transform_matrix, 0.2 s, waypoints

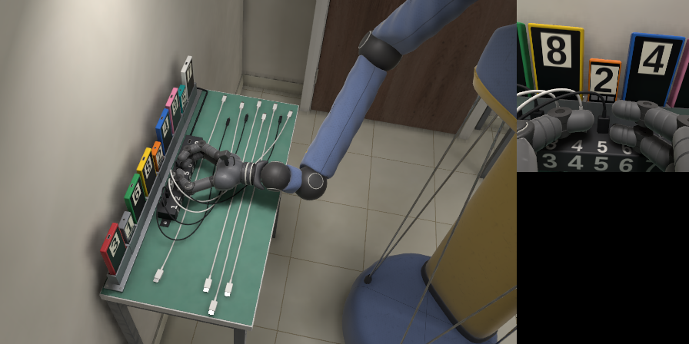R 718 -477 859, 80 -59 -14, -59 -81 2, 19, tips 0 -22 159, 15 19 160, -15 19 160. Base. Camera 896 324 1889, -28 -54 -79, -91 41 4
matrix: 0.124 -0.591 0.797 0.718 -0.068 -0.807 -0.587 -0.477 0.990 0.019 -0.141 0.859; gripper: 0.019; thumb: 0.000 -0.022 0.159; index: 0.015 0.019 0.160; middle: -0.015 0.019 0.160
base: 0.000 0.000 0.000

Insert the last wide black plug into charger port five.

matrix: 0.123 -0.592 0.796 0.710 -0.068 -0.806 -0.589 -0.471 0.990 0.018 -0.139 0.861; thumb: 0.000 -0.021 0.160
